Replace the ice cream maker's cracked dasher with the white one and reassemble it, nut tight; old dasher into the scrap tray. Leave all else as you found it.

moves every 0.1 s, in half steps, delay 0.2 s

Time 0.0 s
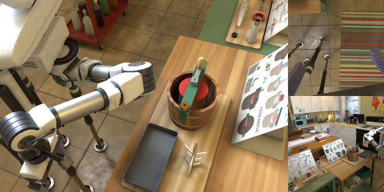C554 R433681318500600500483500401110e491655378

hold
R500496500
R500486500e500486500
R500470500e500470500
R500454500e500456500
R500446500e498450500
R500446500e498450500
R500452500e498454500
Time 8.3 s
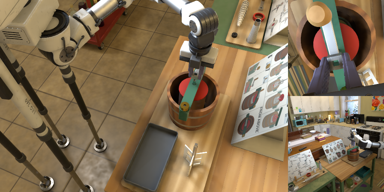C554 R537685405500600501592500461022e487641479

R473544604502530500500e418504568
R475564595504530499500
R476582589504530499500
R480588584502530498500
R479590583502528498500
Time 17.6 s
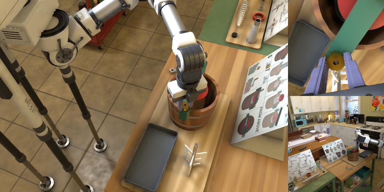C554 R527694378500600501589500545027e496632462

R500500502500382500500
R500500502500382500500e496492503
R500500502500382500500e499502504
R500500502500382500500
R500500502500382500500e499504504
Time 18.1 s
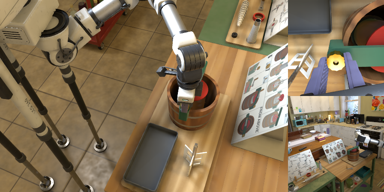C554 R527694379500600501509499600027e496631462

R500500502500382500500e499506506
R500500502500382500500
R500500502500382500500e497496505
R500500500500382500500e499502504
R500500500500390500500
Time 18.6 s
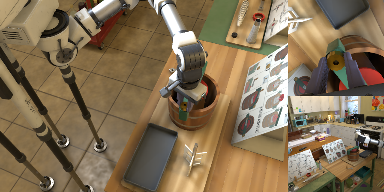C554 R527694379500600500420500560027e496632463

R500500500500428500500
R500500500500470500500
hold
hold
R500500502500500500510
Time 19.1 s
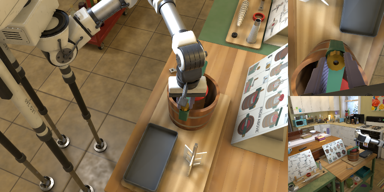C554 R527694379500600500400500502027e495630463

hold
hold
hold
R500500498498508500500
R500500498498546500500
R500500500500590500500
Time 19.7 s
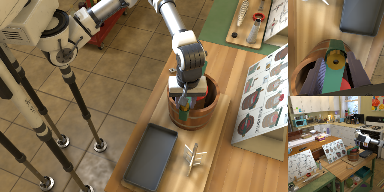C554 R527694379500600500400500502037e495630463

R500500500500616500500e513538504
R500500500500620500500
R500500500500620498500
R500500500500620498500
R500500500500622500500
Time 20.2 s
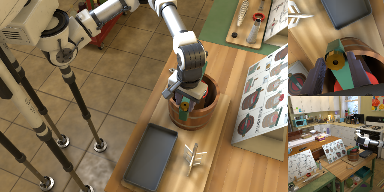C554 R527694379499600500426500567037e497636464

R500500500500622500500
R500502500500622500500e508530499
R500500500500620498500
R500500500500620500500
R500500500500620500500
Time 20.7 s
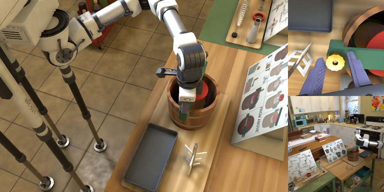C554 R527694379499600500521500598037e499643464

R500500500500622500500
R500500500500622498500
R500500500500622498500
R500500498500620500500e498494502
R500500500500620500500
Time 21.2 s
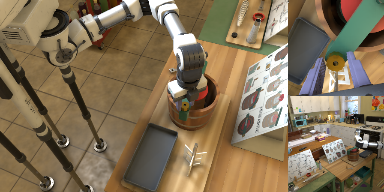C554 R527694379500600501595500531037e500648463

R500500500500620500500
R500502500500622500500
R500500500500622500500e502506498
R500500500500622500500e496484503
R500500500500620498500
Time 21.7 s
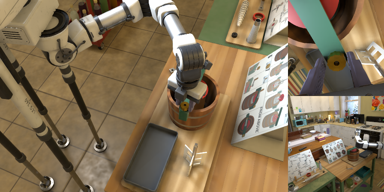C554 R527694379500600500575500434037e500650463

R500498500500620498500
R500500500500620500500
R500500500502622500500
R500502500500614500500
R500500500500576500500
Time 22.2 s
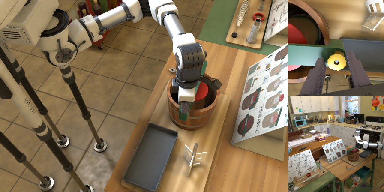C554 R527694379500600499480499402037e500650464

hold
hold
R500500500500500500463
hold
hold
hold
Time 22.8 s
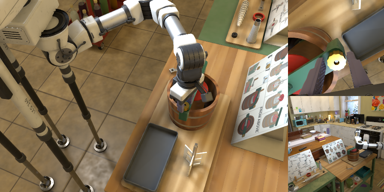C554 R527694379500600499432499427037e501653463

hold
hold
R500500502500492498500e498490500
R500500502500452500500e491458506
R500500502500410500500
